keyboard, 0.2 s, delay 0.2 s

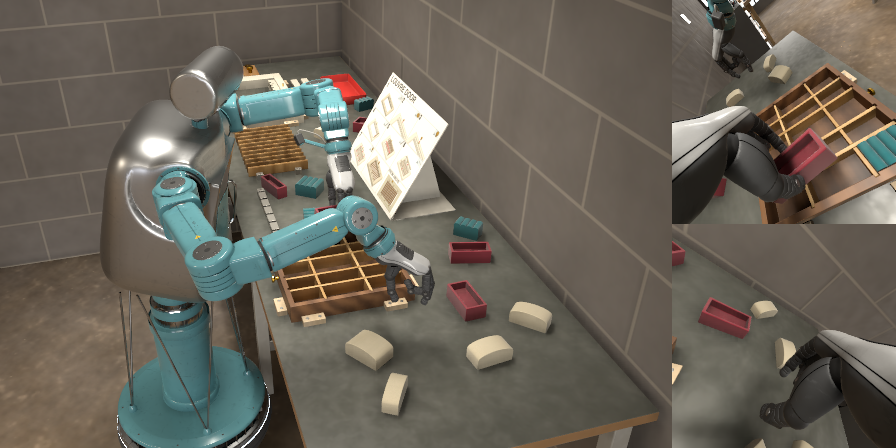R 134 860 1129, 1 100 0, 99 -1 -17, 27, tips 15 18 124, 15 76 125, 6 44 75. L -13 846 1463, -12 99 9, -38 -13 92, 20, tips 15 -24 124, 15 -72 125, 6 -45 63. Base. Camera 978, -1 52 86, 100 2 0

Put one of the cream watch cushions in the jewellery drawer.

L> x15 B 10 -29 -2.5
